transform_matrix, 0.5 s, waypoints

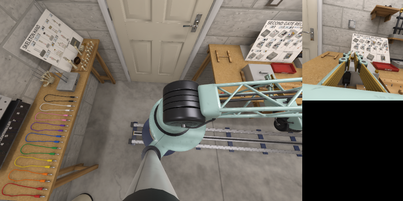R -277 -744 956, 64 -76 -1, -76 -65 0, 12. Base. Head -45 69. Camera 20 170 1627, 26 -26 -93, -71 -71 0
matrix: 0.009 -0.764 0.645 -0.277 -0.008 -0.645 -0.764 -0.744 1.000 0.001 -0.012 0.956; gripper: 0.012
base: 0.000 0.000 0.000
head: -0.787 1.199

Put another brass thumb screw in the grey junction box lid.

matrix: 0.003 -0.742 0.671 -0.252 -0.007 -0.671 -0.742 -0.702 1.000 -0.002 -0.007 0.929; gripper: 0.000
